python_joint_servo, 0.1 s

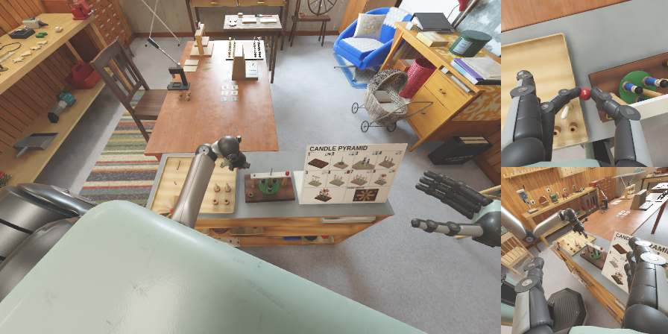R joints -29 68 32 116 -55 45 144, 426 -283 446, 25 93 -27, 94 -29 -14, 126, tips 0 -75 145, 23 74 147, 0 74 147, -23 74 147. L joints 7 4 10 99 -58 -85 144, 546 257 133, 33 3 -94, 10 -100 0, 12, tips 0 17 145, 23 -84 143, 0 -12 146, -23 -79 144. Torso joints 870. Base. Head 22 56. Camera 119 25 835, 52 21 -83, 38 -93 0
right.servo_j([-0.499, 1.189, 0.564, 2.026, -0.953, 0.794, 2.511])
right.gripper.move(0.126)
right.move_thumb(0.000, -0.075, 0.145)
right.move_index(0.023, 0.074, 0.147)
right.move_middle(0.000, 0.074, 0.147)
right.move_ring(-0.023, 0.074, 0.147)
left.servo_j([0.120, 0.069, 0.166, 1.729, -1.007, -1.481, 2.520])
left.gripper.move(0.012)
left.move_thumb(0.000, 0.017, 0.145)
left.move_index(0.023, -0.084, 0.143)
left.move_middle(0.000, -0.012, 0.146)
left.move_ring(-0.023, -0.079, 0.144)
torso.move(0.870)
base.move(0.000, 0.000, 0.000)
head.move(0.384, 0.975)

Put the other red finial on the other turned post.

right.servo_j([-0.499, 1.188, 0.564, 2.027, -0.953, 0.793, 2.512])
left.servo_j([0.113, -0.054, 0.161, 1.824, -1.035, -1.621, 2.511])
left.gripper.move(0.000)
left.move_thumb(0.000, 0.007, 0.141)
left.move_index(0.023, -0.088, 0.141)
left.move_middle(0.000, 0.003, 0.140)
head.move(0.383, 0.972)
